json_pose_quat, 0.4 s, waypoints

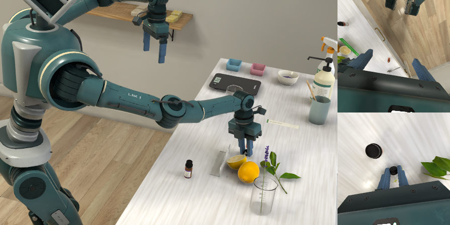R 668 -320 17, 19 -7 -98, 34 -93 14, 20. L 415 -35 313, 0 0 -100, 0 100 0, 110. Camera -399 -1580 994, 44 77 -46, 88 -46 8
{"right": {"position": [0.668, -0.320, 0.017], "rotation": [0.054, 0.978, 0.179, 0.089], "gripper": 0.020}, "left": {"position": [0.415, -0.035, 0.313], "rotation": [0.000, 0.000, 1.000, 0.000], "gripper": 0.110}}

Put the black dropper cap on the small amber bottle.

{"right": {"position": [0.667, -0.317, 0.035], "rotation": [0.051, 0.978, 0.180, 0.094], "gripper": 0.000}}
